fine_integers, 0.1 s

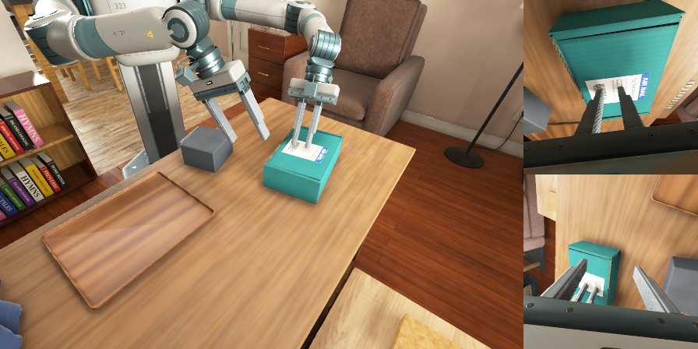R 810 90 168, 25 35 -90, -78 -48 -40, 90. L 807 263 92, 32 -39 -86, 81 59 3, 28. Base. Camera 1308 -151 522, -66 37 -66, 48 88 2
81045,9019,16804,-23819,12702,-763,8999,80692,26284,9191,12032,23508,-2853,2836,0,0,0

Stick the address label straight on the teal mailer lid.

81802,7658,17520,-24286,13035,-122,8999,80635,26266,8672,12078,23570,-2867,2845,3,-16,-2
